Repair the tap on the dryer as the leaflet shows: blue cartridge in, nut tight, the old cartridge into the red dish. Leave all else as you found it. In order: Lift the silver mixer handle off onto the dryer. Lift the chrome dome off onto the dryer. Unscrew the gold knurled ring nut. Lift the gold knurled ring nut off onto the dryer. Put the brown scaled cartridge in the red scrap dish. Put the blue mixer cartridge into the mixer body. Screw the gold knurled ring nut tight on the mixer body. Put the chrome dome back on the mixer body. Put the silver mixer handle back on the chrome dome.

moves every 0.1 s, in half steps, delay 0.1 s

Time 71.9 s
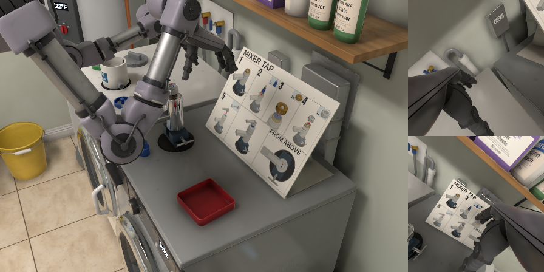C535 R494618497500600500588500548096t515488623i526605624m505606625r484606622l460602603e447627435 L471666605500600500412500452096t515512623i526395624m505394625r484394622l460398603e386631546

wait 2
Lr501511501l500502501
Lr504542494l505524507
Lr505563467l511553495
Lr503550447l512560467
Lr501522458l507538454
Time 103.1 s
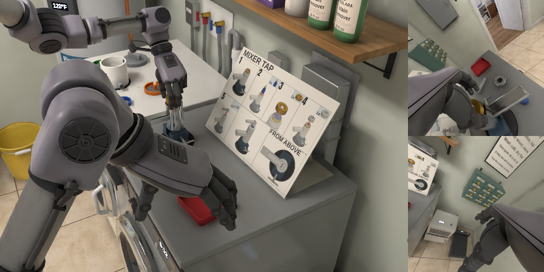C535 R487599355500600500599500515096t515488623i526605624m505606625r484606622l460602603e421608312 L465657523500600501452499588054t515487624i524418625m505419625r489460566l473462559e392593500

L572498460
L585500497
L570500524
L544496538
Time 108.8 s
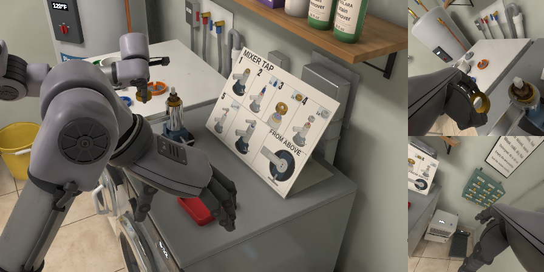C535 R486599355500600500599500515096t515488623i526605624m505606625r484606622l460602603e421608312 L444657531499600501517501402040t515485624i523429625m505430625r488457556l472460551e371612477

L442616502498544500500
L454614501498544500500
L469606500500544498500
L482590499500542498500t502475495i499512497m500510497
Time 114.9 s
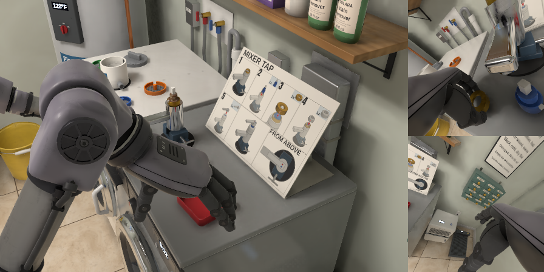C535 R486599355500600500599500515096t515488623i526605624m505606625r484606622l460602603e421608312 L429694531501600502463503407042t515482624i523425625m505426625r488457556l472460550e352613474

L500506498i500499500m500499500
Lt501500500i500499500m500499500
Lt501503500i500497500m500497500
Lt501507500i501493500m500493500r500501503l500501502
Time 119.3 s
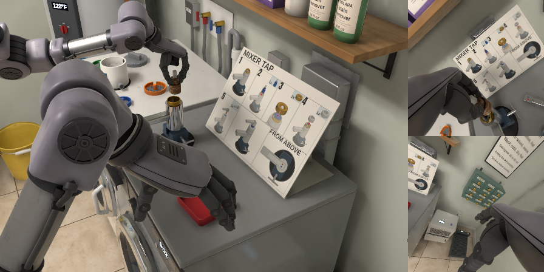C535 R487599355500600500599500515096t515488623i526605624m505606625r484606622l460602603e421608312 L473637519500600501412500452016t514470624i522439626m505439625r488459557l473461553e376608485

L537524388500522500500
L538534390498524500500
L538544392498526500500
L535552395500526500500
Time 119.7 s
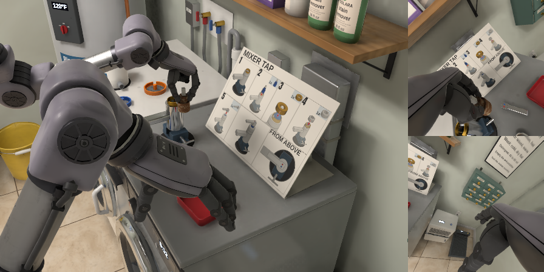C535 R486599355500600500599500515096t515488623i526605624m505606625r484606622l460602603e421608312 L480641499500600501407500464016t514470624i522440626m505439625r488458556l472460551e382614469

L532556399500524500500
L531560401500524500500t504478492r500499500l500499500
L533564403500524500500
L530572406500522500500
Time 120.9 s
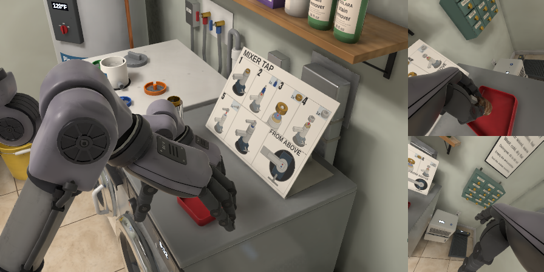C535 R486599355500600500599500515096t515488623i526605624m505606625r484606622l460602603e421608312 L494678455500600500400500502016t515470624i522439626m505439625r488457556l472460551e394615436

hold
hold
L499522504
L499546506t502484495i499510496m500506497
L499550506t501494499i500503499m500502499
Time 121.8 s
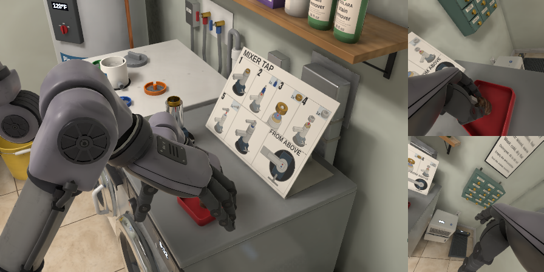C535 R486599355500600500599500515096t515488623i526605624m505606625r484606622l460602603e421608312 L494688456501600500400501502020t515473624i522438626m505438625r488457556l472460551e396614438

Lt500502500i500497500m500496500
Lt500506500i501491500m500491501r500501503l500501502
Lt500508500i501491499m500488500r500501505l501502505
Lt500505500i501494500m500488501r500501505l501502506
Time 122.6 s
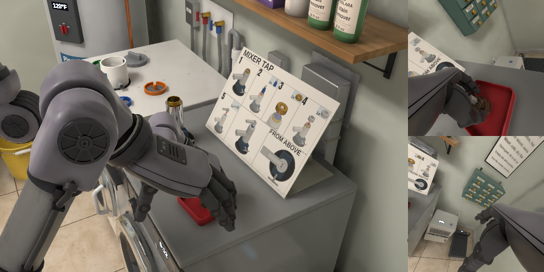C535 R486599355500600500599500515096t515488623i526605624m505606625r484606622l460602603e421608312 L494686456501600500400501502036t515478624i523428626m505427625r489459565l473462558e395615437

L487436511500498500500l500500501
L471442526500490502500m500501500
L442464549500466502500
L423484567500442500500
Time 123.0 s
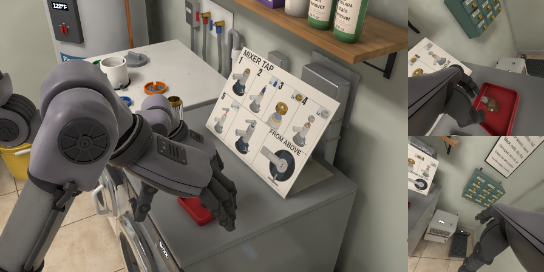C535 R487599355500600500599500515096t515488623i526605624m505606625r484606622l460602603e421608312 L488674461500600500400500491035t515478624i523428626m505428625r489460566l473462559e387617437

L422500565500422500500
L434504558500410500500
L449508545500408500500
L452510542501408502500
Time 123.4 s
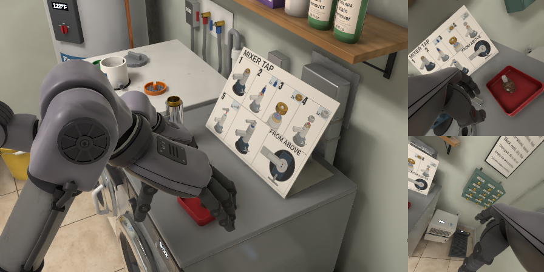C535 R487599355500600500599500515096t515488623i526605624m505606625r484606622l460602603e421608312 L475674472500600499417500444034t515478624i523428626m505428625r489460566l473462559e378618436

L457510539501406502500
L460508535502404500500
L460508535502406499500
L460510535504408499500
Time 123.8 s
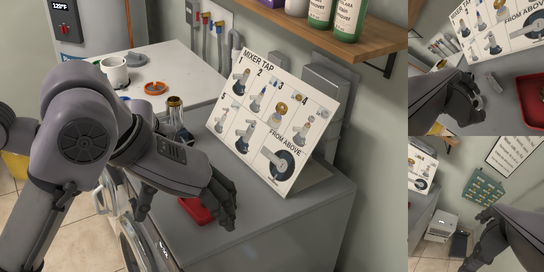C535 R486599355500600500599500515096t515488623i526605624m505606625r484606622l460602603e421608312 L466676480500600499469500405034t515478624i523428626m505428625r489460566l473462559e379618434

L458512535508408494500
L456510534514408487500
L449514539515408481500
L444516543516412477500
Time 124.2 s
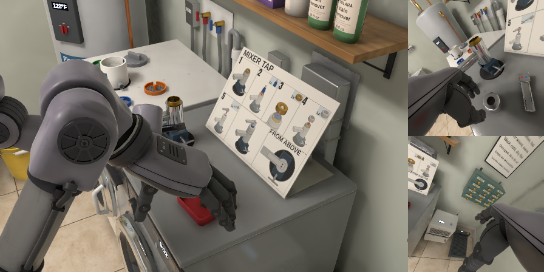C535 R486599355500600500599500515096t515488623i526605624m505606625r484606622l460602603e421608312 L456678488507599509540505408034t515478624i523428626m505429625r489460566l473462559e386617438

L432518555518418471500
L423522559518430469500
L423522559515452473500
L436520550513474483500
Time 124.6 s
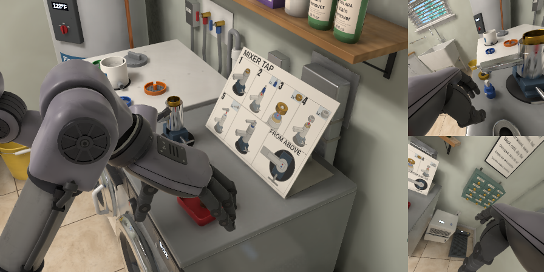C535 R486599355500600500599500515096t515488623i526605624m505606625r484606622l460602603e421608312 L444682498518595525577502436034t515478624i523428626m505429625r489460566l473462559e382618443

L462512529508490492500
L487504511
hold
hold
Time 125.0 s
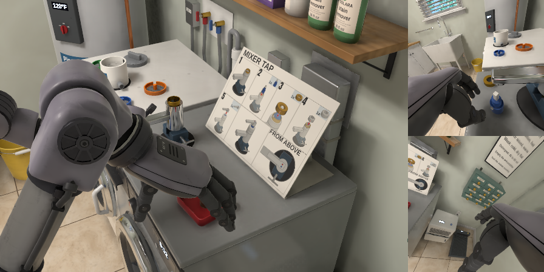C535 R487599355500600500599500515096t515488623i526605624m505606625r484606622l460602603e421608312 L438683504522593531581500442034t515478624i523428626m505429625r489460566l473462559e375619447

L509510513
L520518526
L525518533
L522514528t500499500i500503500m500501500
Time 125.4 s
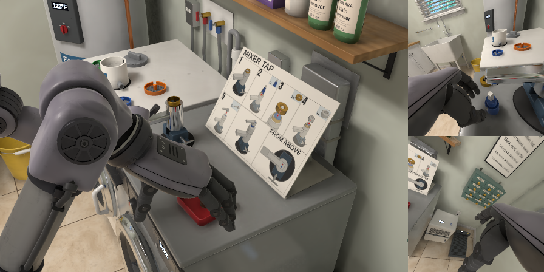C535 R487599355500600500599500515096t515488623i526605624m505606625r484606622l460602603e421608312 L441686508521593531581501442034t515478624i523428626m505429625r489460566l473462559e380618450

L516510525t500496500i499506499m500505500
L515506522
L509502515t500496500i499505500m500505500
L505500505t500497500i500503500m500505500
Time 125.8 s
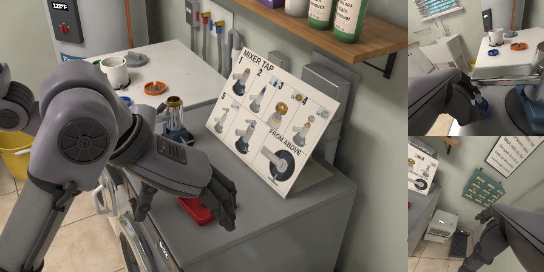C535 R487599355500600500599500515096t515488623i526605624m505606625r484606622l460602603e421608312 L444688513521593531581501442025t515474624i522434625m505433625r489460566l473462559e384617453

Lt500497500i500504500m500505500
Lt500496500i500505500m500505500
Lt500499500m500505500
Lt501496499i500501499m500501499
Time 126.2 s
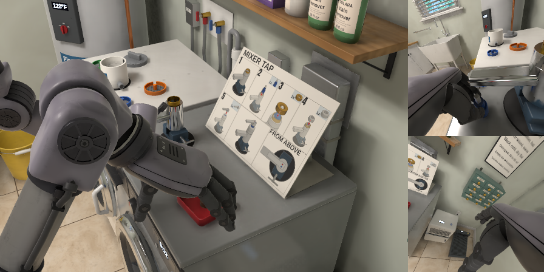C535 R486599355500600500599500515096t515488623i526605624m505606625r484606622l460602603e421608312 L444688513521593531581501442020t515473624i522437626m505438625r489460566l473462559e384617453

Lt501487496i500504498m500504497r500499498l500500498
Lt502479493i499507497m500507496r500500497
Lt502480494i499510497r500500497l500500497
Li499511497m500508497r500500497
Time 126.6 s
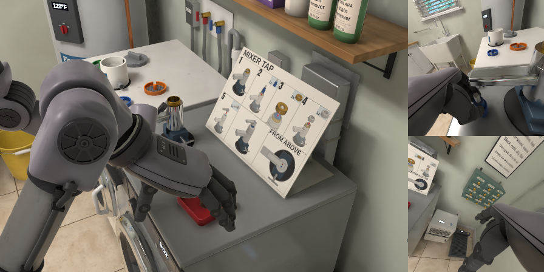C535 R486599355500600500599500515096t515488623i526605624m505606625r484606622l460602603e421608312 L444688513521593531581501442017t515470623i522437625m505439624r489460564l473462558e384617453

L499498498m500509497r500500497l500500498
L489494485r500500497l500500498
L479488470i499511496r500500497l500500498
L473484460
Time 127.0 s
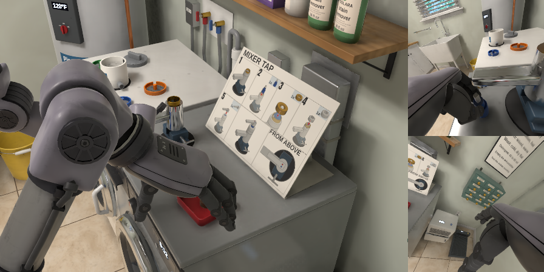C535 R487599355500600500599500515096t515488623i526605624m505606625r484606622l460602603e421608312 L443687511521593531581500442016t515470624i522437625m505439625r489460560l473462555e383618452

L473476460500502500500r500499498l500499498
L479454470500508500500
L486428480500514500500
L494406490502520500500r500499499l500499498
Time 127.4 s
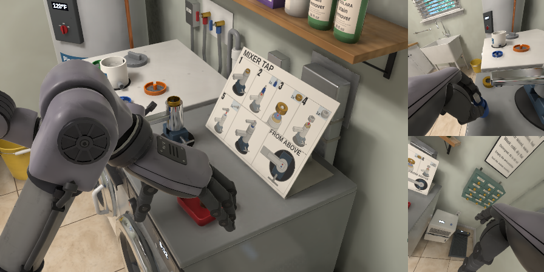C535 R486599355500600500599500515096t515488623i526605624m505606625r484606622l460602603e421608312 L438680503523593530579500439016t515470624i522437625m505440625r488459558l473462553e374619447

L502396499502524500500
L512398509502526500500
L522404520502528500500r500499499l500499499
L528422528501532502500
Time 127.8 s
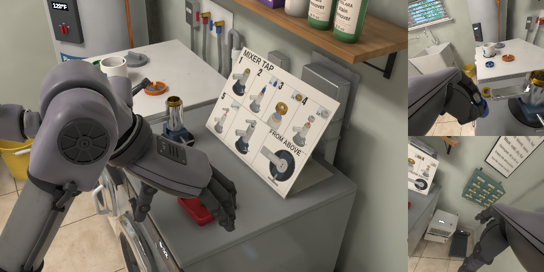C535 R486599355500600500599500515096t515488623i526605624m505606625r484606622l460602603e421608312 L439659504527593526568501426016t515470624i522437625m505440625r488458557l472461551e366619446

L535442534500536500500
L541454541500540500500
L546460545502540500500
L550464548502538500500
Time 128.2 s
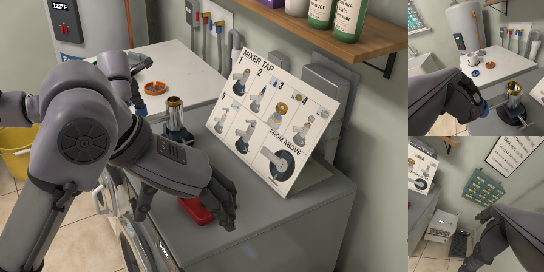C535 R486599355500600500599500515096t515488623i526605624m505606625r484606622l460602603e421608312 L447647511532593518546501411016t515470624i522437625m505440625r488457556l472460550e366619454

L554466549502538500500
L552470548502536500500
L552476548500534500500
L550488548500526500500
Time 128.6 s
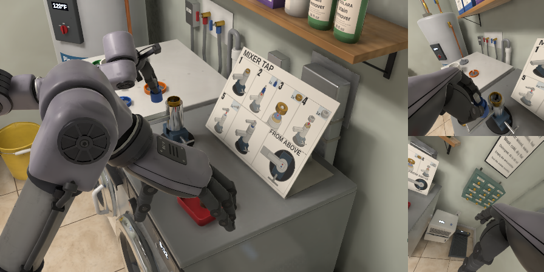C535 R486599355500600500599500515096t515488623i526605624m505606625r484606622l460602603e421608312 L459640521536593509519503402016t515470624i522437625m505440625r488457556l472460550e369615470

L548498545500518500500
L540512537500512498500
L530522528500508498500
L516528517
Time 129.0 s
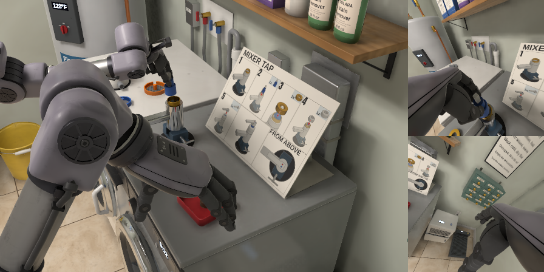C535 R486599355500600500599500515096t515488623i526605624m505606625r484606622l460602603e421608312 L467642529537593505508502400016t515470624i522437625m505440625r488457556l472460550e374613476

L507528506502502500500
L500520500
L498510500500500500500
hold
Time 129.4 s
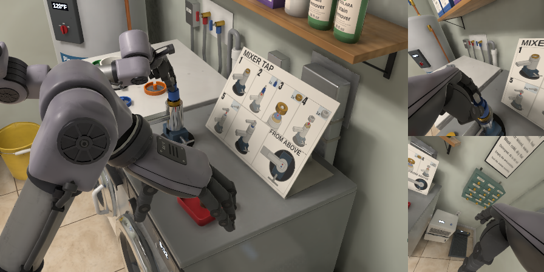C535 R486599355500600500599500515096t515488623i526605624m505606625r484606622l460602603e421608312 L468646530537593506507503400016t515470624i522438625m505440625r488457556l472460550e375613475

L500500500
hold
L501500502501500504500
L501500502502502507500
L502504500
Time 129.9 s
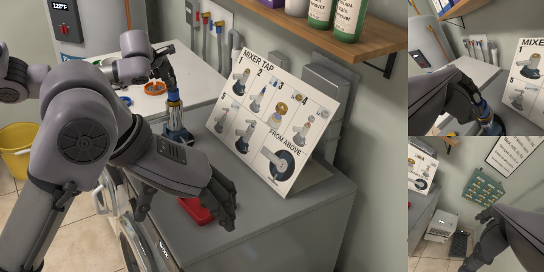C535 R486599355500600500599500515096t515488623i526605624m505606625r484606622l460602603e421608312 L468646530535593506507503400016t515470624i522438625m505440625r488457556l472460550e376613475

L500510500
L500512500500500502500
L500510500
L500510500
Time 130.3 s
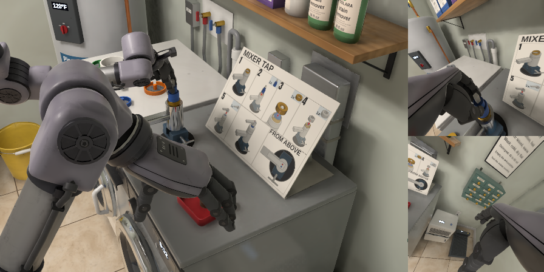C535 R486599355500600500599500515096t515488623i526605624m505606625r484606622l460602603e421608312 L468648530533594506506504400016t515470624i522438625m505440625r488457556l472460550e377613475

L500510500
L500510500
L500510500
L500512500
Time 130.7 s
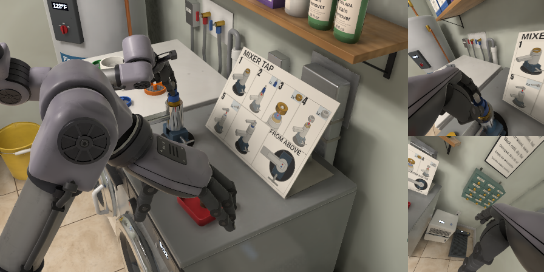C535 R486599355500600500599500515096t515488623i526605624m505606625r484606622l460602603e421608312 L468650530533594506506504400016t515470624i522438625m505440625r488457556l472460550e377613474

L500512500
L500510500
L500510500
L500510500
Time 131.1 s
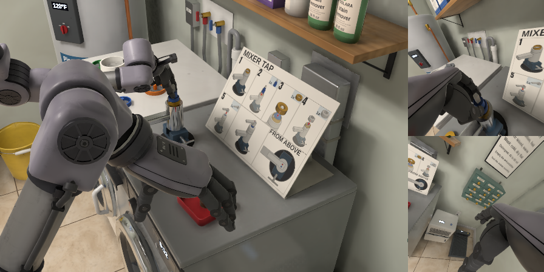C535 R486599355500600500599500515096t515488623i526605624m505606625r484606622l460602603e421608312 L468653530533594506506504400016t515470624i522438625m505440625r488457556l472460550e377614473

L500512500
L500510500
L500510500
hold
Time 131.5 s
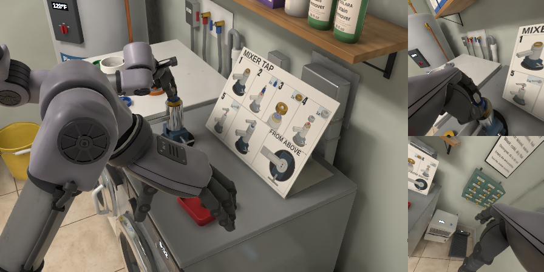C535 R486599355500600500599500515096t515488623i526605624m505606625r484606622l460602603e421608312 L468655530533594506506504400016t515470624i522438625m505440625r488457556l472460550e377614473

L500500500
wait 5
Lt502485496i499509497m500506497
L500500500500502500500t501494499i500503499m500502499
Lt500501500i500499500m500499500
hold
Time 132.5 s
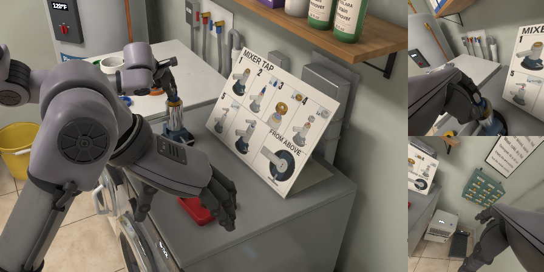C535 R486599355500600500599500515096t515488623i526605624m505606625r484606622l460602603e421608312 L468655530533594506506504400017t515471624i522437625m505439625r488457556l472460550e377614473

Lt500501500m500499500
L500496500i500499500m500499500
L500474500t500502500i500498500m500497500
L496454501m500498500
L475458502501504502500t500504500i500496500m500495500r500500501l500500501
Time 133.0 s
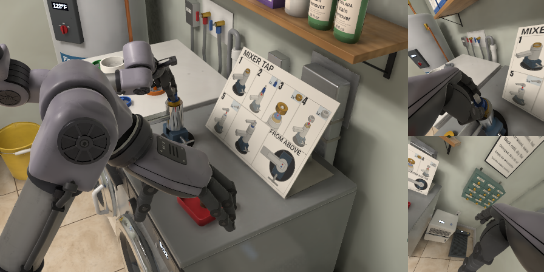C535 R486599355500600500599500515096t515488623i526605624m505606625r484606622l460602603e421608312 L468651530533594506506504400022t515473624i522434625m505436625r488457556l472460550e376613474

L448482501502508507500t500507500i501493500m500491500r500501505l500501504
L421520503503514513500t500510500i501490500m500488500r500503506
L406546503501518519500t500512500i501489500m500488500r500502507l500501504
L404564503501522521500t500512500i501488500m500488500r500501505l500501504
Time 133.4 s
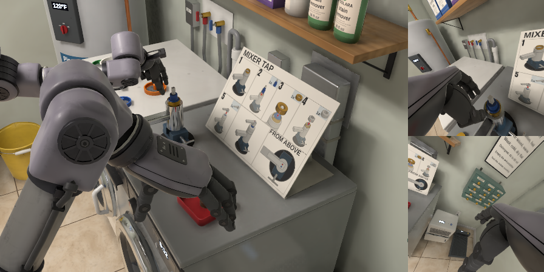C535 R487599355500600500599500515096t515488623i526605624m505606625r484606622l460602603e421608312 L456650531528596505498506400040t515481624i523426625m505426625r489460561l473461554e361611480

L408574504501526521500t500508500i501492500l500501504
L417586504500528523500r500500502l500501504
L427594502500526523500
L444598500499524520500
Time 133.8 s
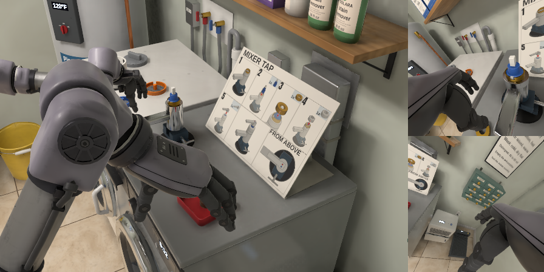C535 R486599355500600500599500515096t515488623i526605624m505606625r484606622l460602603e421608312 L439664531515599503482505402059t514491624i524416625m505416625r489460565l473462558e349608482

L456600501498522518500
L475588502499516514500
L487572501500512508500
L496544499
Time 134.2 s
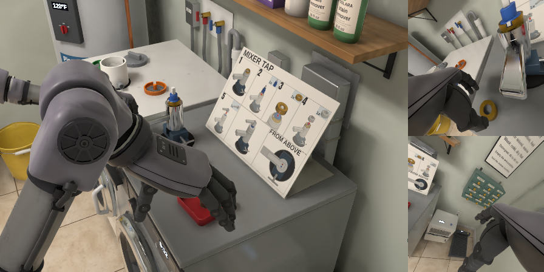C535 R486599355500600500599500515096t515488623i526605624m505606625r484606622l460602603e421608312 L430684531502600500467501406060t514491624i524416625m505416625r489460566l473462560e348610478

L498518500500502502500
hold
hold
hold
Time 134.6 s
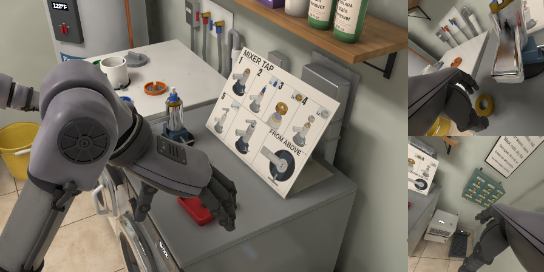C535 R487599355500600500599500515096t515488623i526605624m505606625r484606622l460602603e421608312 L429689531500600500464500407060t514491624i524416625m505416625r489460566l473462560e351611476

hold
L500498500
hold
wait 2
L500516498t501495500i500504500m500503500
